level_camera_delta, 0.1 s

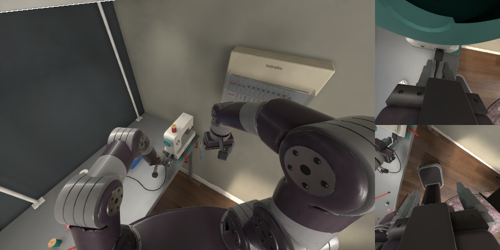R 110 497 308, 0 100 0, 99 0 13, 94. L -116 788 444, 24 88 42, 86 0 -51, 29. Base. Camera 825, 0 72 69, 100 0 0

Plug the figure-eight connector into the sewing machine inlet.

R500500500500500500500 L500501500500500500471 B500500500
